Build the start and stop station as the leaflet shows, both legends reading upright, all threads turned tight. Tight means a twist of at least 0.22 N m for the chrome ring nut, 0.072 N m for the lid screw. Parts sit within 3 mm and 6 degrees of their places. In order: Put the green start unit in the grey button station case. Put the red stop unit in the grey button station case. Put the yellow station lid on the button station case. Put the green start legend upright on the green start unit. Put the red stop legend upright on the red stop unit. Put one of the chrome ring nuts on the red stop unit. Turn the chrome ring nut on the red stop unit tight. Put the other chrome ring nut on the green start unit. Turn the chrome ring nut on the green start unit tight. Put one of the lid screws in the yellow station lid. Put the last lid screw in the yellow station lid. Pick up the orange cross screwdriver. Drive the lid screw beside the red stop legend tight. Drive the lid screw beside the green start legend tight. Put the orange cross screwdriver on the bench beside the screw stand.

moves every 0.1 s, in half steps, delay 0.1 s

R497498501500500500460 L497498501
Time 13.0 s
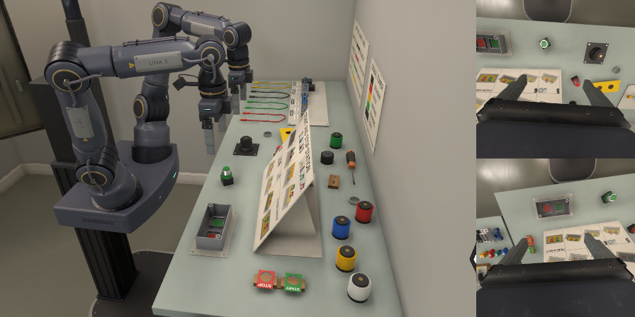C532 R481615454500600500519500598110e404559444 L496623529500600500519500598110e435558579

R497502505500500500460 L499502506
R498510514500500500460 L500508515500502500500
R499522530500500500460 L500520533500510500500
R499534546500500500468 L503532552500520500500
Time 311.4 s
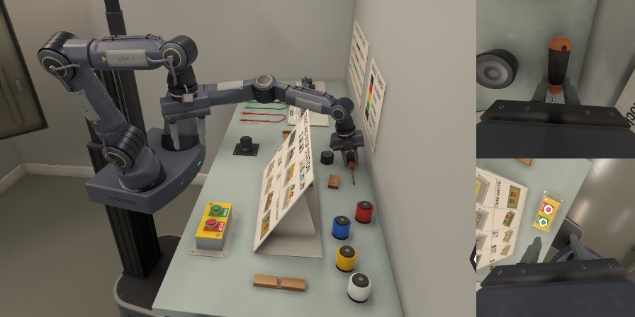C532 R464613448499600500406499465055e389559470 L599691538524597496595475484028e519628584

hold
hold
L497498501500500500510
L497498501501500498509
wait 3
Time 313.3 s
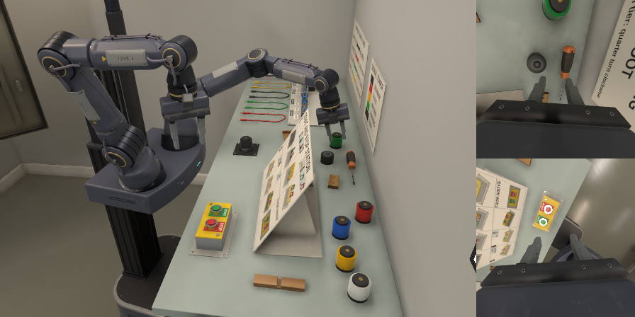C532 R464613449499600500406499465055e389559470 L584665546526597496595474483037e514608602

L469480519
L482490511
hold
hold
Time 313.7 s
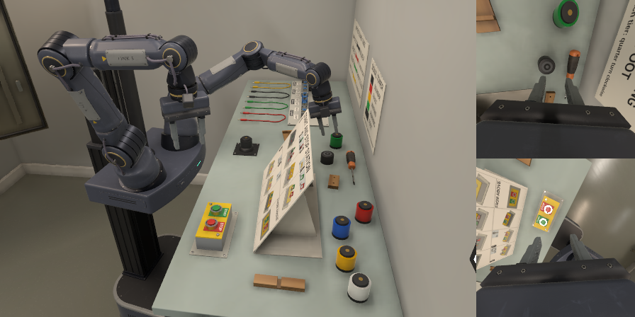C532 R464613448499600500406499465055e389558470 L579662550525597496595474483037e510602609

hold
L497498501
hold
hold
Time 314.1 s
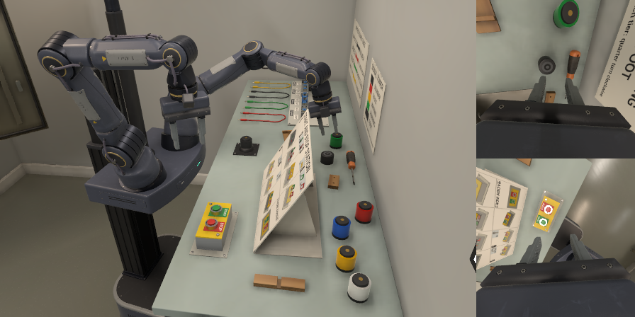C532 R464613448499600500406499465055e389558470 L579662550525597496595475483037e510602609

hold
hold
hold
hold
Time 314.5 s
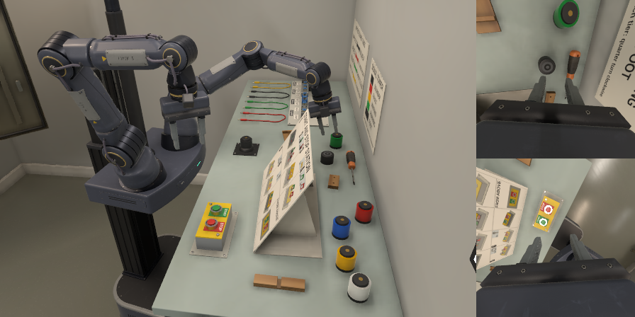C532 R464613449499600500406499465055e389558470 L579662550525597496595475483037e510602609

done
